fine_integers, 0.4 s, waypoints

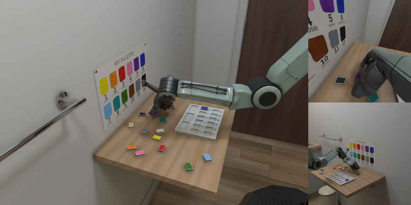R 741 -67 829, 45 -12 -88, -26 -97 0, 29, tips 22 23 129, 22 89 130, 8 53 90, -13 48 79. Base. Camera 531 823 1375, 21 -85 -48, -98 -22 -3
74132,-6735,82899,29619,-3919,7329,2867,2171,2312,12862,2212,8900,13032,795,5279,8976,-1305,4833,7932,0,0,0

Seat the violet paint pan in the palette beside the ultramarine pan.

74293,-6708,82323,29648,-3900,7389,2909,2176,2232,12889,2212,8917,13037,797,5246,8926,-1352,4891,7898,9,0,0
